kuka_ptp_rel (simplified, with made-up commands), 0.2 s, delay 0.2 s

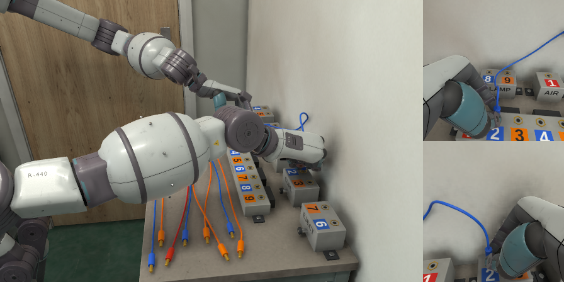R joints 50 43 -32 82 41 -41 56, 880 -354 918, 34 47 -82, 90 -42 13, 0, tips 22 46 153, 25 71 155, 9 56 78. L joints 72 26 -76 94 20 -58 102, 784 -94 901, 17 -50 -85, -96 -26 -4, 0, tips 22 -49 151, 25 -74 155, 9 -56 78. Torso joints 525. Camera 537 -1015 1372, 16 87 -47, 98 -19 -2

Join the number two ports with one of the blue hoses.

R: PTP_REL {A1 -0.71, A2 -1.27, A3 1.34, A4 1.18, A5 -5.36, A6 -2.40, A7 4.85}
R: SET_thumb({thumb_x -0.1, thumb_y -1.1, thumb_z 0.0})
L: PTP_REL {A1 0.11, A2 -0.25, A3 0.09, A4 -0.48, A5 0.21, A6 0.15, A7 -0.23}
L: GRIP(0.4)
L: SET_thumb({thumb_x -0.7, thumb_y 1.0, thumb_z -0.3})
L: SET_index({index_x 0.0, index_y -1.1, index_z 0.0})
